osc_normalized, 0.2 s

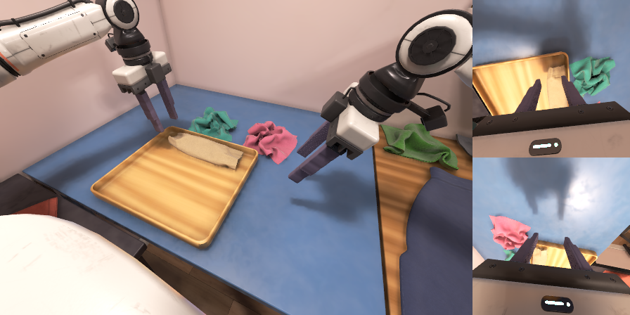R 472 88 109, 2 40 -92, -99 -13 -8, 68. L 449 474 100, 11 -5 -99, 99 12 11, 54. Base. Head 32 42. Camera 141 44 398, 63 39 -67, 53 -85 0

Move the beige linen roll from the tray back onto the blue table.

[0.020, 0.239, -0.053, 0.076, 0.015, -0.001, -0.06, 0.021, 0.016, -0.057, -0.013, 0.025, -0.001, 0.16, 0.000, 0.000, 0.000, 0.000, 0.000]
